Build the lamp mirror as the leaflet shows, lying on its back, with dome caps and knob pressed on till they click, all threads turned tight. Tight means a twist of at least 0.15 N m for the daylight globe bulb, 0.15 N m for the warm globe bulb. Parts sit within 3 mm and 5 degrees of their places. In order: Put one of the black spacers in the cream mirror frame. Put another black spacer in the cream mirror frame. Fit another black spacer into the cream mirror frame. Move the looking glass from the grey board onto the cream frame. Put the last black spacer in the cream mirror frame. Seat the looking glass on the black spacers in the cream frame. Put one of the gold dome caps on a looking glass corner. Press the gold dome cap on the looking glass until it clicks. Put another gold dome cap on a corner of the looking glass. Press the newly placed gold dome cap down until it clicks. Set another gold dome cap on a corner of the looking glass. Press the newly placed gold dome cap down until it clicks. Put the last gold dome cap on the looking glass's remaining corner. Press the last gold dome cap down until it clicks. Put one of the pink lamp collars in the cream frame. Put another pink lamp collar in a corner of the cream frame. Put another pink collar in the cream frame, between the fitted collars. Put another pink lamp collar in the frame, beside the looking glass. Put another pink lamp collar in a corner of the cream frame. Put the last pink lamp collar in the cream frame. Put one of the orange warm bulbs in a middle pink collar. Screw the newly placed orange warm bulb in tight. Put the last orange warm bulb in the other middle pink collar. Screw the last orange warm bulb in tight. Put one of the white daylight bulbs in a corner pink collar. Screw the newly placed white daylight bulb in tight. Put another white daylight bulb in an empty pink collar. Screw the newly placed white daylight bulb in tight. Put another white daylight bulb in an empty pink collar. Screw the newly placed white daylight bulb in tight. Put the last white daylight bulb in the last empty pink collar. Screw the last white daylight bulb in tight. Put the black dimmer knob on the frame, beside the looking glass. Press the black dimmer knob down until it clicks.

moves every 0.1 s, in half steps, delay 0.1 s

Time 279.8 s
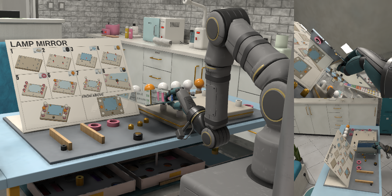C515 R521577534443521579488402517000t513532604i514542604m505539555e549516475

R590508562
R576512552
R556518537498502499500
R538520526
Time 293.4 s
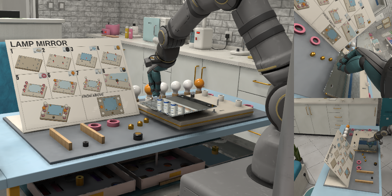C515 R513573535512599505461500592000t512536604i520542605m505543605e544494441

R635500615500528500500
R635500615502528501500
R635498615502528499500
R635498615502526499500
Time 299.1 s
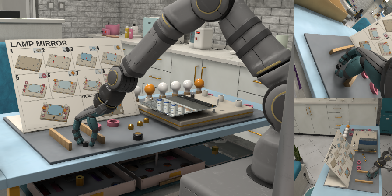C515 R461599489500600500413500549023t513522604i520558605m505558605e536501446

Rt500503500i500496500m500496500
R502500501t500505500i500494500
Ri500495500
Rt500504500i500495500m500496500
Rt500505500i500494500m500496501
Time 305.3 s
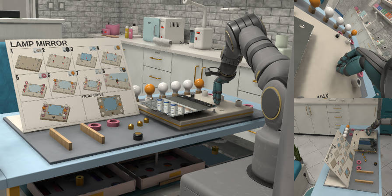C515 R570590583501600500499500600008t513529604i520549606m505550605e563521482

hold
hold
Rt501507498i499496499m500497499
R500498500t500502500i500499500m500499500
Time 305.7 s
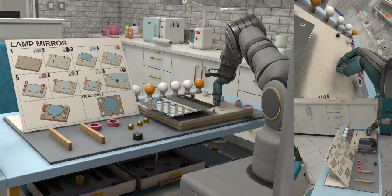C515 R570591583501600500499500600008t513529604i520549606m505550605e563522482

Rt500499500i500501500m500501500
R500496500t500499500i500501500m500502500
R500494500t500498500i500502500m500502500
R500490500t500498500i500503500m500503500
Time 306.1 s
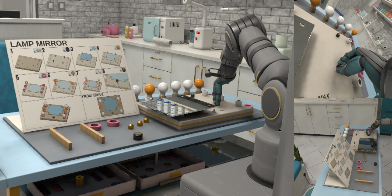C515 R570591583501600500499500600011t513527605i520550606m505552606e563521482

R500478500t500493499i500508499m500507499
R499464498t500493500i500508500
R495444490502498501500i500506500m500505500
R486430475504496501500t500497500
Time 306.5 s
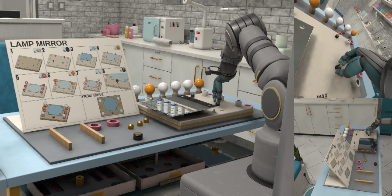C515 R570588583501600500499500600022t513522604i520556605m505557605e563520482

R473424444508492500500
R455426412510488501500
R441436382515484500500
R433446366514480502500
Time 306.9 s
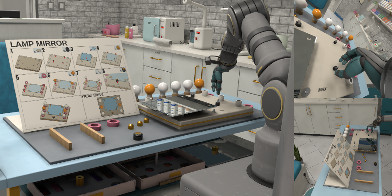C515 R567577576500600504496496600027t512519604i520559606m505559605e561509474

R429454358516478503500
R429460358516478503500
R433464368514480502500
R441468381512482501500
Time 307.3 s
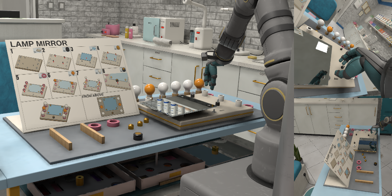C515 R556569555498599513485486598028t512519604i520559606m505559605e564492453

R453474405510486503500
R467482430508490502500
R481490459
hold
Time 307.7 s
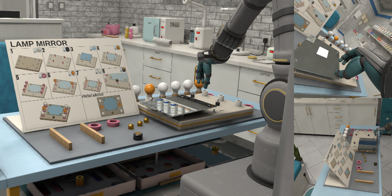C515 R547564539496598520477479595028t512519604i520559606m505559605e569485438

hold
hold
R499500502
hold
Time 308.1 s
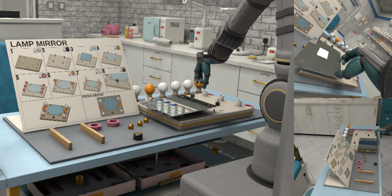C515 R546564536495598521476479595028t512519604i520559606m505559605e571485435

hold
hold
Rt500499500i499502500m500499500
Rt500493501i498509501m499492495
Rt500483501i497520501m499483482
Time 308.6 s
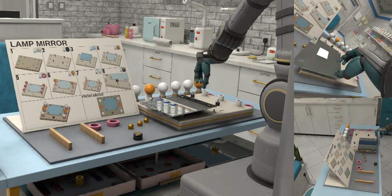C515 R546564536495598521476479595028t512519604i520560606m505559605e570485435

Rt500475500i495524499m499479467
Rt500477498i495521497m500486465
Ri498512497m501494476
Ri497505498m501500489
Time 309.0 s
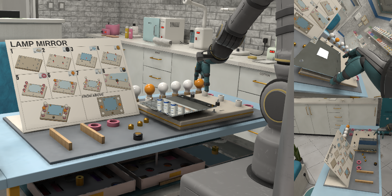C515 R546564536495598521476479595055t512494605i515586605m504537569e570485435

Rm501500496
Rm500500498
R501502498504502499500t500505501i499495501
R505510491513506500500t500511501i500490502
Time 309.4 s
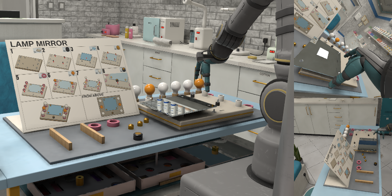C515 R546564536495598521476479595060t512490603i513589604m505537563e570485435

R509522484527510500500t500513501i500485501
R513534479542514500500t500512500i500486500
R514542475557512506500t500510500i500489500
R514548473565502513500t500511500i500488500e481510542
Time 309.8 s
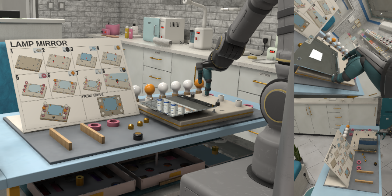C515 R548567534497594535482465592037t512505605i512572605m505537562e571485434

R512552472567492520500t500512500i500487500
R509554476565484521500t500510500i500488500
R504550478554484520500t500509500i500488500
R503544484544490515500t500510500i500495500
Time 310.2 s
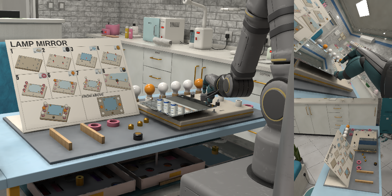C515 R550574531488575566484433573018t512517605i513558605m505537562e567487443

R503530490531496509500t500509500i500495500
R503518497t501504499i501494499
Rt500501500i500498500
Rt500502499i500498499
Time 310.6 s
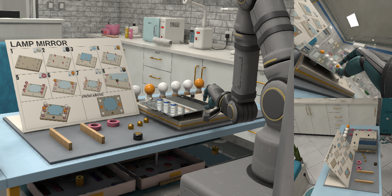C515 R550579530483562576486422560006t513525604i513551605m505537562e561495458

Rt500507499i500496499m500500499
Rt500501500i500499500m500500501
R502502501502498501500t500503499i500497499m500500499
R501510502508492502500t500498501i500503501m500500501
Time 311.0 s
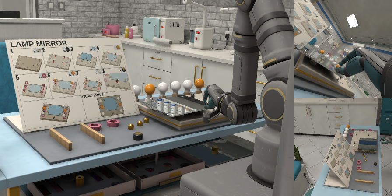C515 R550579530483562577486421560002t513529604i513549605m505537562e561495459

R503518503517484505500
R503532505528474510500
R502540507536462513500
R501542511535452517500
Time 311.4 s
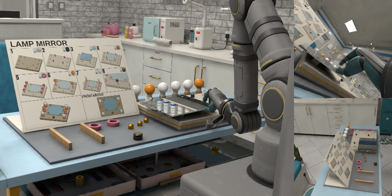C515 R550581531474553581483415550004t513527605i513551605m505537563e560500465

R497538516529448515500
R487528530519458512500
R473516542512470508500
R460508557
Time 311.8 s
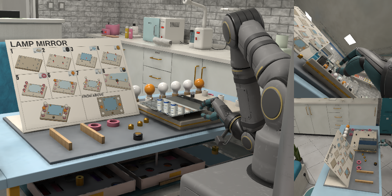C515 R548587534450538578480407532004t513527605i513551606m505537563e560517479

R454502564
R459500561
R467498549
R479498529
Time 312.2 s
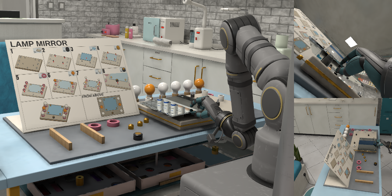C515 R541587543446536576479407529004t513527605i513551606m505537563e559521481

hold
hold
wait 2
Rt500507500i500495500
hold
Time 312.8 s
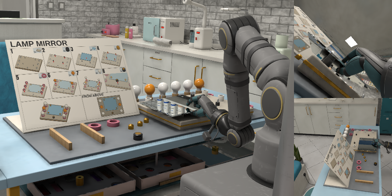C515 R539587546446536576479407529004t513527605i513551606m505537563e558522481

Rt500502500i500494500
Rt500501499
R499496502502500501500t502515494i503485494m500500498
R502488501505500504500t503529486i505474485m500500497
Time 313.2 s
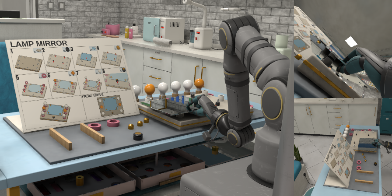C515 R539587546446536576479407529000t513530605i513547606m505537563e558522481

R502474501510500507500t505536479i507467477
R502460499516500511500m500500497
R501454502517500511500i507470479m500500497
R503454509516500511500i506472480m500500497
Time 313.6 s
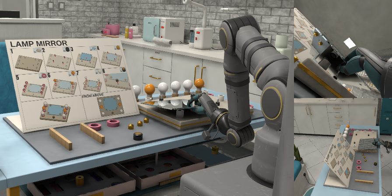C515 R539584546445531578482405525000t513533604i514543604m505538560e559521481

R510464524512500508500
R519472541508500507500
R531482563i506472481m500500497
R540488585
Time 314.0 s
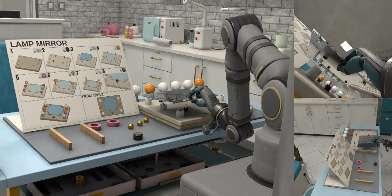C515 R540578549444523580487403518000t513533604i514543604m505539558e560521481

R544494598
R546498605500500500500
R546500599498500499500
R541504587497500497500
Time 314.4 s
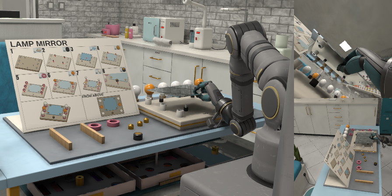C515 R547577563443522580487402517000t513533604i514543604m505540557e564526485

R532506568495500496500
R521508548492500493500
R510508528
hold
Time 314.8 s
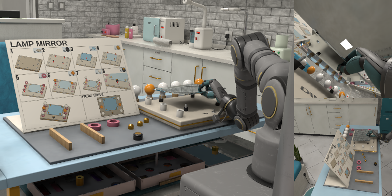C515 R552578575443525579485403520000t513533604i514543604m505539556e568532487

R503502505
hold
hold
hold
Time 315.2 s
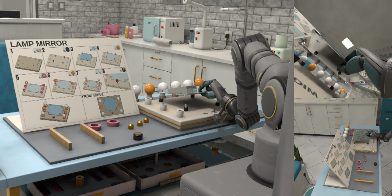C515 R553579577444528578484404522000t513533604i514543604m505539556e569533487

hold
hold
hold
R499496498
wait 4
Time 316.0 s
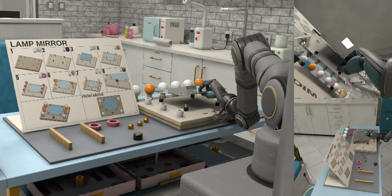C515 R553579577444528578484404522000t513533604i514543604m505539556e569533487

R502500499499500502500
R503504497501500504500
R503510497500498506500
R503512497499498504500
R502512499498498501500t506535478i506473481m500500498
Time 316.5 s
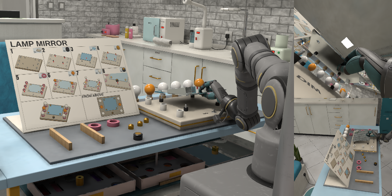C515 R553580577443527578485404523000t513533604i514543604m505539556e569533488

R501512498494500498500
R500512500493500496500e490502499
R500512500493500496500
R500512500493500494500
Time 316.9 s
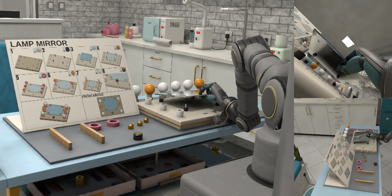C515 R553582577443530577484405526000t513533604i514543604m505540556e569534488

R501512498492500493500
R501512498490500493500
R501512496490500493500
R503512497490500493500
